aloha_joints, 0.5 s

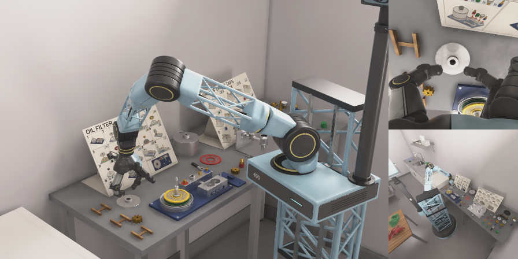R joints 22 59 -45 103 59 45 62, 451 -535 48, 0 0 -100, -94 -34 0, 45, tips 0 -35 158, 30 124 157, 0 33 160, -30 119 162. Torso joints 609. Base. Camera 1288 1243 1209, -50 -76 -41, -84 54 1
[0.380, 1.037, -0.777, 1.794, 1.036, 0.781, 1.078, 0.29, 0.000, -0.035, 0.158, 0.030, 0.124, 0.157, 0.000, 0.033, 0.160, -0.030, 0.119, 0.162, 0.609, 0.000, 0.000, 0.000]

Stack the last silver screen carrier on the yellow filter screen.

[0.382, 1.106, -0.770, 1.777, 1.106, 0.772, 1.213, 0.29, 0.000, -0.035, 0.158, 0.030, 0.124, 0.157, 0.000, 0.033, 0.160, -0.030, 0.124, 0.157, 0.610, 0.000, 0.000, 0.000]
